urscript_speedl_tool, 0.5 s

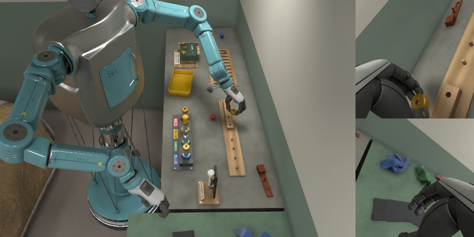R -85 937 525, 0 100 0, 87 0 -50, 42, tips 15 18 124, 24 75 126, 7 76 125. L 260 1057 1109, -1 100 0, -88 -1 47, 23, tips 15 -27 124, 24 -65 125, 6 -66 125. Base. Camera 1139, -1 71 71, 100 1 0

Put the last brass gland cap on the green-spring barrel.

speedl(in_tool([0.000, 0.000, 0.000, 0.00, 0.00, 0.00]), a=5) # right
rq_move(143) # right
set_thumb([0.000, 0.000, 0.000]) # right
set_index([0.000, 0.000, 0.000]) # right
set_middle([0.000, 0.000, 0.000]) # right
speedl(in_tool([0.204, 0.119, -0.060, 0.02, 0.01, -0.63]), a=5) # left
rq_move(234) # left
set_thumb([0.000, 0.000, 0.000]) # left
set_index([0.000, 0.000, 0.000]) # left
set_middle([0.000, 0.000, 0.000]) # left
set_base([0.000, 0.000, 0.000])
